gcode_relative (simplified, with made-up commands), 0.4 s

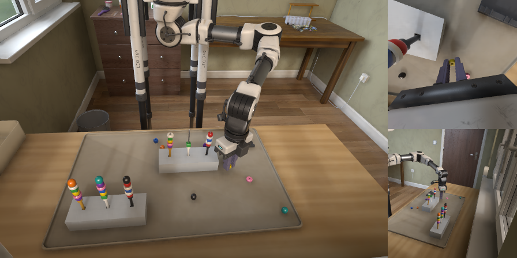R 702 163 815, 1 0 -100, -50 86 0, 14. Base. Camera 1180 -34 1366, -76 12 -63, 11 99 5

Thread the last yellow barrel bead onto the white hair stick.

G91 G1 X-2.4 Y-8.9 Z80.2 A-0.4 B0.3 C-6.2 S0.4
